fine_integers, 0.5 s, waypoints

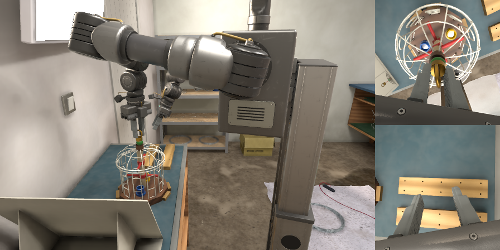R 548 -276 1020, 42 24 -87, 49 -87 0, 44. L 467 38 1105, 0 0 -100, -39 -92 0, 21. Base. Camera 22 800 1451, 29 -90 -34, -95 -30 -1
54833,-27560,102002,-28297,-7388,-7314,4431,46697,3828,110538,-30770,6297,5,2065,0,0,0

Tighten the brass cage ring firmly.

54827,-27556,102002,-28304,-7392,-7301,4431,46698,3815,110534,-30770,6297,9,5,-7,0,-1
